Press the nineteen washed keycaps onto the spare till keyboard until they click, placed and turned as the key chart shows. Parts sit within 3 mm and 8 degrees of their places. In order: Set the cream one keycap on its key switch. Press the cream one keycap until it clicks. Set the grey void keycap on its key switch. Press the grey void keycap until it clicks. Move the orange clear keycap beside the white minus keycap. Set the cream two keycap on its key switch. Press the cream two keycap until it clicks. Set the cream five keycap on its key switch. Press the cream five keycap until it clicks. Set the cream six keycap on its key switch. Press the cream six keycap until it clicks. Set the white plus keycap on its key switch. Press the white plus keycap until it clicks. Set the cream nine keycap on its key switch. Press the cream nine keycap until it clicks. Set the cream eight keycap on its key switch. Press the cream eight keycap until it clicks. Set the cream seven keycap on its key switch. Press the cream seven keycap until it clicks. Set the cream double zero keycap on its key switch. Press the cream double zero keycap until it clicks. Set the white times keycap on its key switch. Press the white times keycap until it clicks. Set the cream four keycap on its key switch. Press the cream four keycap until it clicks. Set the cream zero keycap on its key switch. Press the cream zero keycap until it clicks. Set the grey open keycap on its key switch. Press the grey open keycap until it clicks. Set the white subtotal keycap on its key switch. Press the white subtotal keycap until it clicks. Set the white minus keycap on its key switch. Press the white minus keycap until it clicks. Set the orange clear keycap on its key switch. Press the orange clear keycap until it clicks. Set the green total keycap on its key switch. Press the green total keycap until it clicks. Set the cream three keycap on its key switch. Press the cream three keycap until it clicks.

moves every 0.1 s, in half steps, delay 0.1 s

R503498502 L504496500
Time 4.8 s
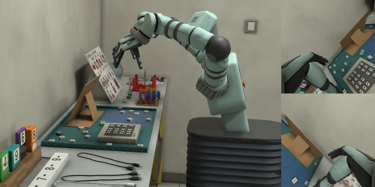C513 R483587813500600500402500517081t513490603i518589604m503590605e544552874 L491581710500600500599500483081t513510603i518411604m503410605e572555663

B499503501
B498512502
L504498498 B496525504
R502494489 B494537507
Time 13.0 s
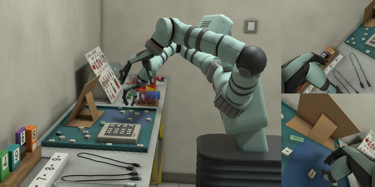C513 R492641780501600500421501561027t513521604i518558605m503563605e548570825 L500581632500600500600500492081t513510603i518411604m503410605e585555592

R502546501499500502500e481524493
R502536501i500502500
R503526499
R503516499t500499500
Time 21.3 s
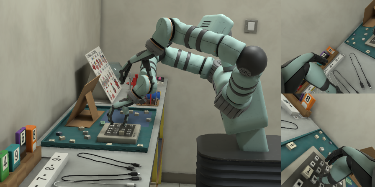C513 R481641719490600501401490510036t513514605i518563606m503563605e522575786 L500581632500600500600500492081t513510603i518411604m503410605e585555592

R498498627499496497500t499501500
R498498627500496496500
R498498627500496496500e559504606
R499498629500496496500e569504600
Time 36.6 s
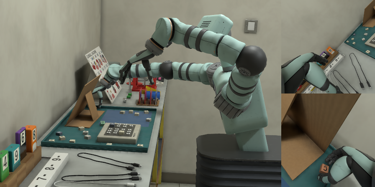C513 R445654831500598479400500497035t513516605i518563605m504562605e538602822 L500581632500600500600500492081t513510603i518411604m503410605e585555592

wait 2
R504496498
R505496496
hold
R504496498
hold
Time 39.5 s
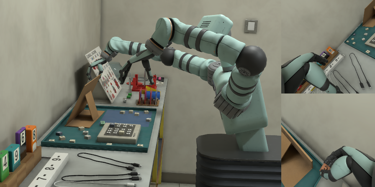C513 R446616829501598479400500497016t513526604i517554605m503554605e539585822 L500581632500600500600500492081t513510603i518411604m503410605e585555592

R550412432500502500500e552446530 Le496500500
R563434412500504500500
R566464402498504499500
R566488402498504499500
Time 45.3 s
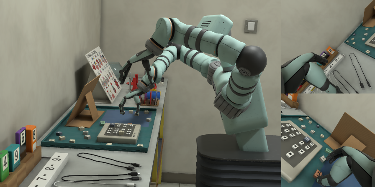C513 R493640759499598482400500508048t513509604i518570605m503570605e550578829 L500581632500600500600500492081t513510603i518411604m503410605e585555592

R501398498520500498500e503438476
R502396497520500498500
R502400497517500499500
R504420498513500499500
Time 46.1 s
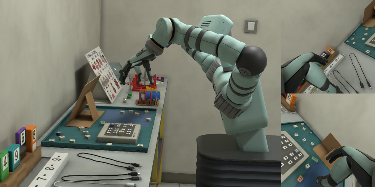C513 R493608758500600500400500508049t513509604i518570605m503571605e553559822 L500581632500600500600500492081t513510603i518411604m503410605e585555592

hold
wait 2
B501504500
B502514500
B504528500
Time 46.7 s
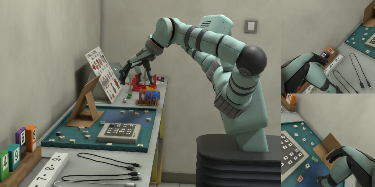C513 R493608758500600500400500508049t513509604i518570605m503571605e552559822 L500581632500600500600500492081t513510603i518411604m503410605e585555591

B506541500
B508550500
R499496490 B508556500
B508558500
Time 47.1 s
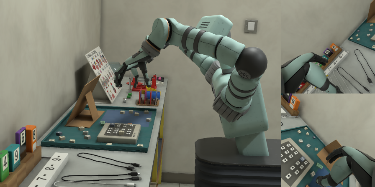C513 R489608742500600500400500508049t513509604i518570605m503571605e548559805 L496581615500600500600500492081t513510603i518411604m503410605e581555575

B508554500
B507546501
B506536501
B504523500
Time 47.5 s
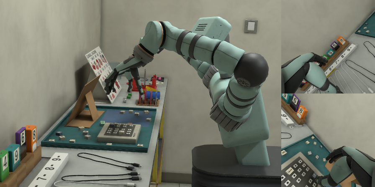C513 R482608716500600501400500508049t513509604i518570605m503571605e542559779 L490582589500600501600500492081t513510603i518411604m503410605e575555549

B501509500
hold
hold
hold
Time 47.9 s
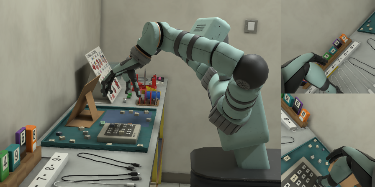C513 R482608713500600500400500508049t513509604i518570605m503571605e542559777 L490581587500600500600500492081t513510603i518411604m503410605e575555547

hold
hold
hold
hold
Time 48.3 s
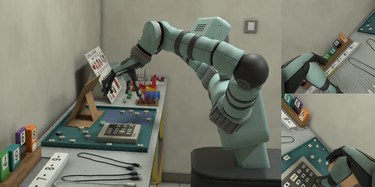C513 R482608713500600500400500508049t513509604i518570605m503571605e542559777 L489581586500600500600500492081t513510603i518411604m503410605e574555546

hold
R502496501
R495494497501496503500
R487490494499492509500
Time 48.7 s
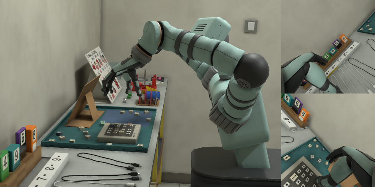C513 R482608713500600500400500508049t513509604i518570605m503571605e542559777 L489581586500600500600500492081t513510603i518411604m503410605e574555547

R478486491500486514500e499496497
R470480488500480519500e500492496
R463472484502474527500e500494496
R456464480505468534500e499496494
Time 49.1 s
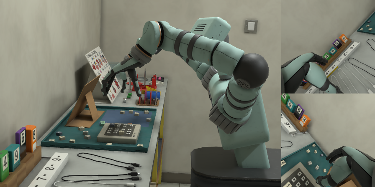C513 R476605711491600500400491498049t513509604i518570605m503571605e542558776 L489581586500600500600500492081t513510603i518411604m503410605e574555546

R449458475509462539500e499494494
R449450472513454544500e499494494
R452442467520446551500e500492496
R460438463529440559500e500492496
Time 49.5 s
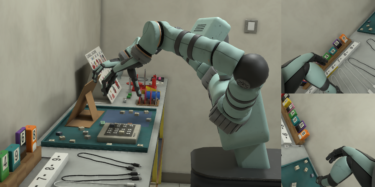C513 R464596705464593500411466469049t513509604i518570605m503571605e542557775 L489581586500600500600500492081t513510603i518411604m503410605e574555547

R470436462538434564500e502492494
R482440461546430566500e502492494
R496450457556426568500e502490494
R511464460564422571500e500490493
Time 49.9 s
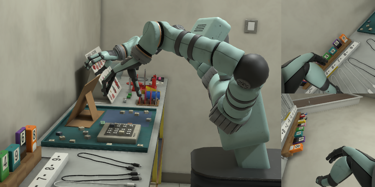C513 R456583697427568495459451423049t513509604i518570605m503571605e543554774 L489581586500600500600500492081t513510603i518411604m503410605e574555547

R525486468571420571500
R536510480581418567500
R543532499585416563500
R548552521588416555500
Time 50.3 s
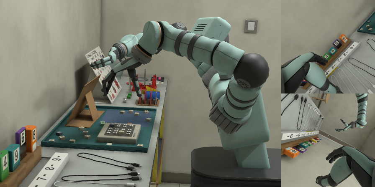C513 R459579689410532471530498405049t513509604i518570605m503571605e544551772 L489581586500600500600500492081t513510603i518411604m503410605e574555546

R548566547590416545500
R546572574590418533500
R541572599592424520500
R539562622589432509500
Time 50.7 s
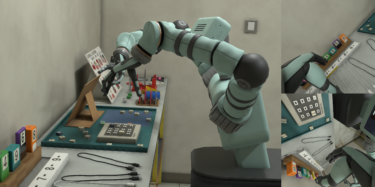C513 R470593697429533438565565461049t513509604i518570605m503571605e546549772 L489581586500600500600500492081t513510603i518411604m503410605e574555546

R539546638585440497500
R540526643580450486500e502484485
R539506640573462478500e501488487
R539490633565472472500e500488486
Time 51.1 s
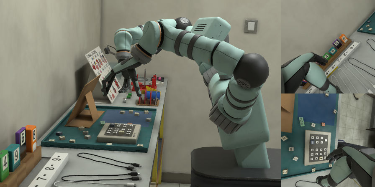C513 R479605726459572444566566536049t513509604i518570605m503571605e548545770 L489581586500600500600500492081t513510603i518411604m503410605e574555546

R540478620556482471500e500486486
R539470603549492472500e500488488
R538464586540500473500e500490488
R535464572533504478500e499492490
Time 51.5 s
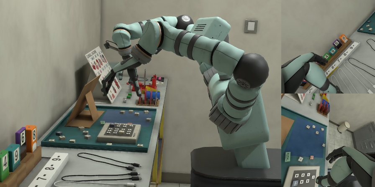C513 R488602753483595474568530567049t513509604i518570605m503571605e550543769 L489581586500600500600500492081t513510603i518411604m503410605e574555546

R530466557526506481500e501494491
R526470542521508485500e498494492
R521476530516508489500e497496493
R517480522511506493500e497496493
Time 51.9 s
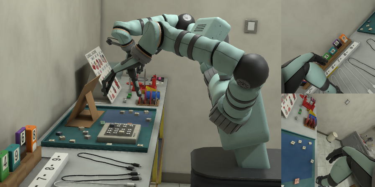C513 R495595766496600494574507567049t513509604i518570605m503571605e551541768 L489581586500600500600500492081t513510603i518411604m503410605e574555547

R512488515508504495500e496498495
R507492507e495500497
hold
hold
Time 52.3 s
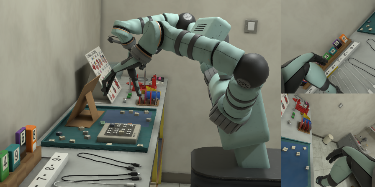C513 R497593770500600500576500565049t513509604i518570605m503571605e552540767 L489581586500600500600500492081t513510603i518411604m503410605e574555547

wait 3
R504498500
hold
hold
R503514499t500502500i500498500m500499500
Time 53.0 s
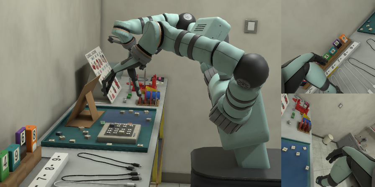C513 R498593770500600500576500565049t513509604i518570605m503571605e552540768 L489581586500600500600500492081t513510603i518411604m503410605e574555547

R502534501500504500500t500506500i500494500m500495500e485530524
R499562513500514500500e476550534
R495586527500526500500t500505500i500495500m500495500e469562537
R492596547500550500500t500499500i500500501m500499500
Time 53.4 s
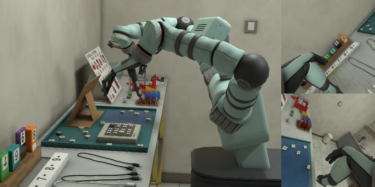C513 R497601771500600500579500561041t513513604i518566605m503567605e550546772 L489581586500600500600500492081t513510603i518411604m503410605e574555546

R492596566499572502500t500503500i500498500m500499500
R494598577499582502500t500501500i500499500m500499500
R501596581500586500500t500502500
R511592580500588500500t500506500i500496500m500498500
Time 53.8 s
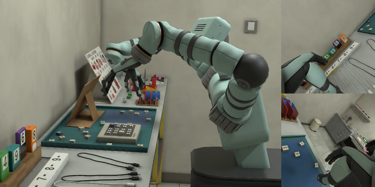C513 R495625786501600500600499509037t513515604i518563605m503565605e541567781 L489581586500600500600500492081t513510603i518411604m503410605e574555546

R519584578501588503500t500500501i500499500m500500501
R529556577501588503500t500504500i500497500m500499500
R539524574502588501500t500498500i500502500m500499500
R546506566502588501500
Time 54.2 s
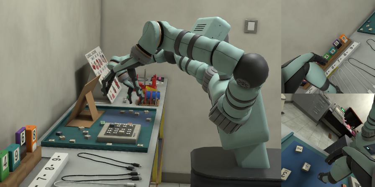C513 R498641801501600499587499451033t513517605i517561605m503565605e542579786 L489581587500600500600500492081t513510603i518411604m503410605e575555546

R552500561502586501500
R549498550500574500500
R542500538500560500500
R527518521500538500500
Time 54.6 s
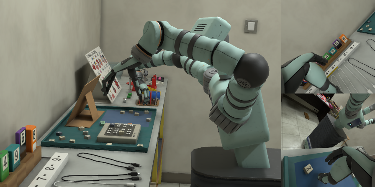C513 R509642815500600500542499409035t513516604i518563605m503563605e552583793 L490581587500600500600500492081t513510603i518411604m503410605e575555546

R513536506500516500500
R506538499
R501528498502500501500
R501512498
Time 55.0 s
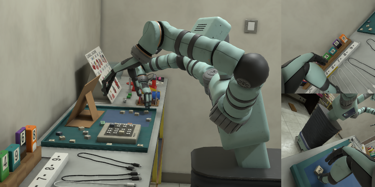C513 R512649818500600499525499403035t513516604i518563605m503563605e556587795 L489581587500600500600500492081t513510603i518411604m503410605e574555546

R504500498
R504496498500500500500
hold
hold
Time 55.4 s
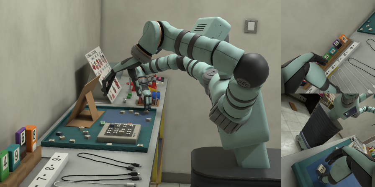C513 R512651818500600500525500403035t513516604i518563605m503563605e556587795 L489581587500600500600500492081t513510603i518411604m503410605e574555546

hold
hold
R502496497
R502494497
hold
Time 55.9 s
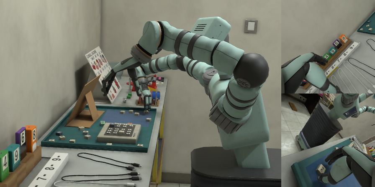C513 R512651818500600500525500403035t513516604i518563605m503563605e556587795 L489581587500600500600500492081t513510603i518411604m503410605e574555546

hold
hold
R502508497t500505500i500495500m500495500
R504516498t500511500i500489500m500489500
R504516500t500502500i500499500m501500500
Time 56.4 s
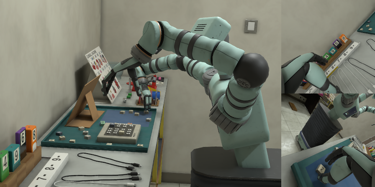C513 R512651818500600500525500403034t513516604i518562605m503563605e556587795 L489581586500600500600500492081t513510603i518411604m503410605e574555546

R503510499t500506499i500497499m500499500
R501504498t500502500i500496500m500497500
Rt500503500i500496500m500495500
Rt500503500i500496500m500495500
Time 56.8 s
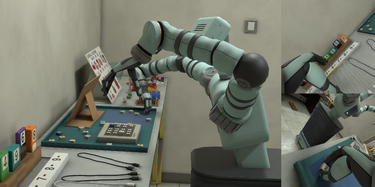C513 R512655818500600500525500403020t513524604i518555605m503557605e555589795 L489581587500600500600500492081t513510603i518411604m503410605e574555546

Rt500499500i500499500m500500499
Rt500504499i500497499m500499499
Rt501508498i500495499m500498499
R502494497t501511497i500494498
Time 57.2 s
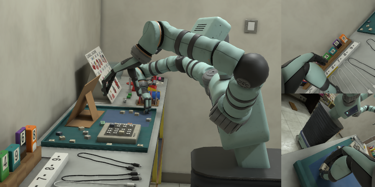C513 R512655818500600500525500403019t513523604i518554605m503555605e555589795 L489581587500600500600500492081t513510603i518411604m503410605e574555546

R502480497
R502462497i500493498m500497499
R502442497500498500500m500496499
R501434491500490500500
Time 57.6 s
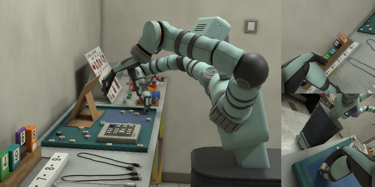C513 R512651818500600500525500403016t513526604i518554605m503555605e557587795 L489581587500600500600500492081t513510603i518411604m503410605e574555546

R496454472500468500500
R490480451500446500500
R484492436500426500500
R483496426500414500500
